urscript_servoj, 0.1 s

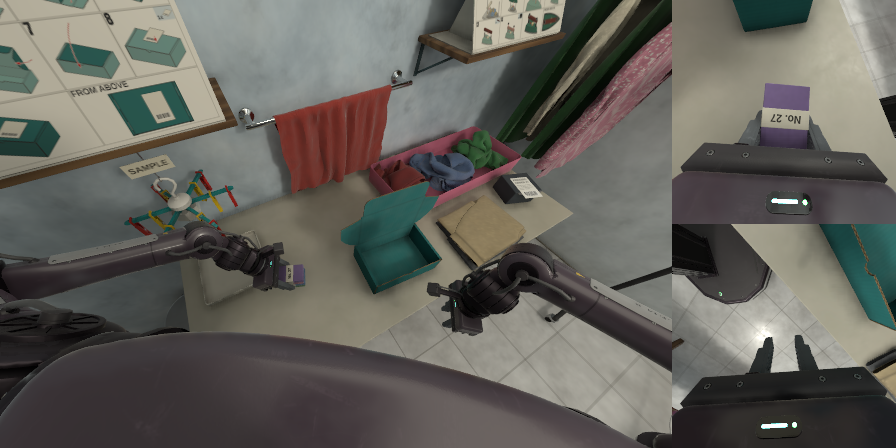R joints 37 68 -65 122 -78 -28 49, 313 -257 127, 0 1 -100, 100 -3 0, 30. L joints 24 74 -61 116 -41 -6 40, 352 194 109, 13 -50 -86, -96 -27 1, 51. Torso joints 801. Base. Head 10 55. Camera 125 13 762, 56 10 -82, 17 -99 0
servoj([0.6498, 1.1789, -1.1292, 2.1378, -1.3601, -0.4910, 0.8614]) # right
rq_move(185) # right
servoj([0.4223, 1.2875, -1.0694, 2.0268, -0.7160, -0.0965, 0.6927]) # left
rq_move(137) # left
set_torso([0.801])
set_base([0.000, 0.000, 0.0000])
set_head([0.1730, 0.9606])

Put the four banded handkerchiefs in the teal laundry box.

servoj([0.6491, 1.1797, -1.1292, 2.1386, -1.3590, -0.4911, 0.8611]) # right
servoj([0.5327, 1.1092, -1.0497, 1.9526, -0.8832, -0.1444, 0.7184]) # left
rq_move(158) # left
set_base([0.000, 0.000, 0.0001])
set_head([0.1715, 0.9607])
